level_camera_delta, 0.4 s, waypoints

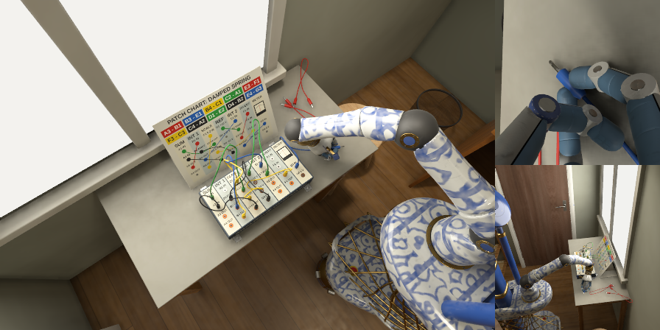R 327 989 464, 68 73 11, -72 69 -12, 18, tips 0 28 102, 10 -5 141, -10 -5 141. Base. Camera 995, 1 93 37, 100 -1 0

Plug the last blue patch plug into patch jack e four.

R500420499506503508503t500501500i476503487m523503488
